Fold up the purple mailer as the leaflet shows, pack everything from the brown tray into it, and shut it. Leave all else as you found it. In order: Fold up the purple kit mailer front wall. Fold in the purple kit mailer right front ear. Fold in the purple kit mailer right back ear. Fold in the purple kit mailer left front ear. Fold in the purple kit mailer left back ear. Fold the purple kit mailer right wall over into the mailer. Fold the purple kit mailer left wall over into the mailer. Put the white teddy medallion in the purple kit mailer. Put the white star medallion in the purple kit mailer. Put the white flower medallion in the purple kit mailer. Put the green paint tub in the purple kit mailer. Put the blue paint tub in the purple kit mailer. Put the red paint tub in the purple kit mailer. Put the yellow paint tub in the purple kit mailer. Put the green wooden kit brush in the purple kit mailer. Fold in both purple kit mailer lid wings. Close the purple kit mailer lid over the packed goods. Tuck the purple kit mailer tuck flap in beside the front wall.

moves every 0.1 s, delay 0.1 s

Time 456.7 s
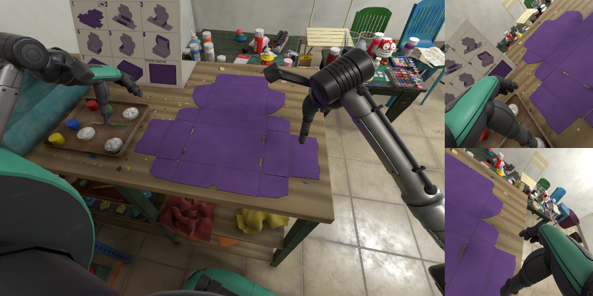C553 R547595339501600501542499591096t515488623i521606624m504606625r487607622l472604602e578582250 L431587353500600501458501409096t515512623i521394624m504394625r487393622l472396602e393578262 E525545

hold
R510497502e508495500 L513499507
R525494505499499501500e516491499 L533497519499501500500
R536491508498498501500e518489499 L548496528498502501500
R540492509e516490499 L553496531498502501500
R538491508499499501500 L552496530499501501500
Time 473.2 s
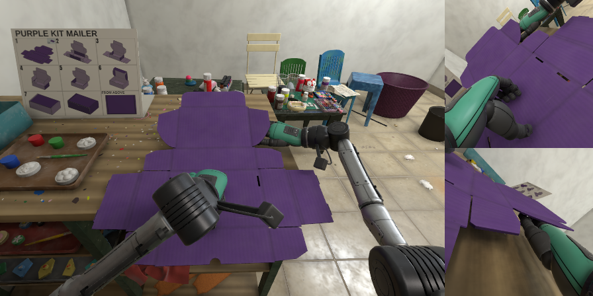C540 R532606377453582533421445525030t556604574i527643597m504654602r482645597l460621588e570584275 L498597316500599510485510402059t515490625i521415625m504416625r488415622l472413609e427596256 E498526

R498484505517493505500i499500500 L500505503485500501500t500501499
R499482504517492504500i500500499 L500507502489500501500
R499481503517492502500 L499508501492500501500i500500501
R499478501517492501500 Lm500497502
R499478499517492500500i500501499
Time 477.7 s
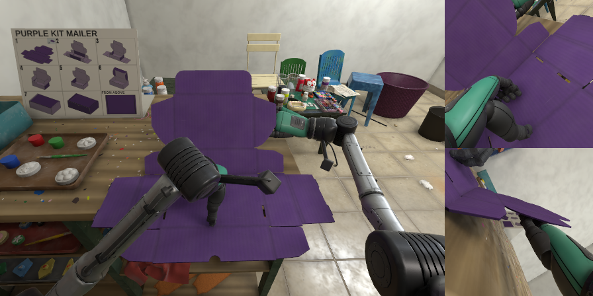C540 R531594379442563551423436491029t555604574i527644597m504654602r482645597l461620588e569580279 L498597316500600494485494401060t514491624i521416625m504416625r488415622l472413609e432595260 E498526

R534516491493514505500t501500500 Li500499500
R545514487496517506500
R548512484497517506500t499500500
R547509482496516505500t497501500
R541504481494515503500 Lm500497501
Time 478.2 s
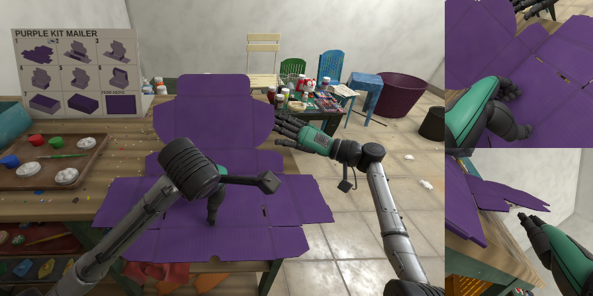C540 R550602373450564558431430518030t557603574i527644597m504654602r482645597l461621588e574592265 L498597316500600494485494401061t514491624i521416625m504415625r488415622l472413609e432595261 E498526

R530495479490512499500t499501500
R520487477486508497500t501500500
R514482476483506495500 Li500500501m500497502
R512482475482506494500t501500500
R511481474482505494500t502499500
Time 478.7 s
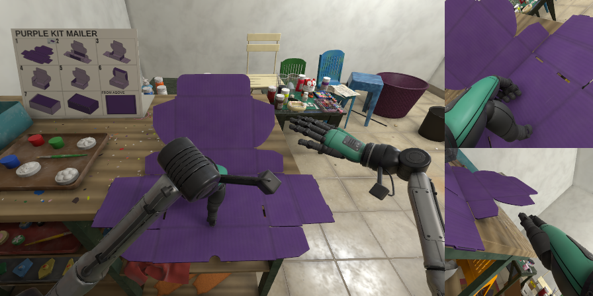C540 R563598362461576552435437543029t555604574i527644597m504654602r482645597l461621588e582598251 L498597316500600494485494401061t514491624i521416625m504415625r488415622l472413609e432595261 E498526

R511481475482505495500
R511480475482505495500
R511482477483505495500t499501500
R507489485489503497500
R503496495495501499500
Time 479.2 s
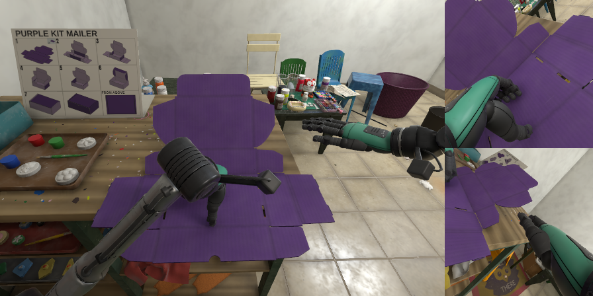C540 R569589348474592529435461565030t557603574i527644597m504654602r482645597l461621588e594593247 L498597316500600494485494401060t514491624i521416626m504415625r488415622l472413609e432595261 E498526

hold
Li499500499m501497501
hold
hold
R499500501
R499500502 Li501500500
